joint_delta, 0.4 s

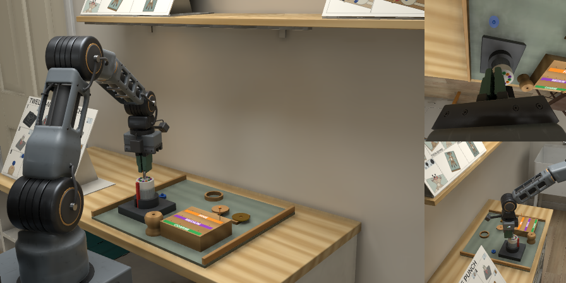R joints -19 24 101 0 55 3, 494 148 986, 0 0 -100, 27 -96 0, 4. Torso joints 499. Camera -500 -845 1464, 77 58 -28, 59 -80 -3

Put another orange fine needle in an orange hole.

R500508510498479499512
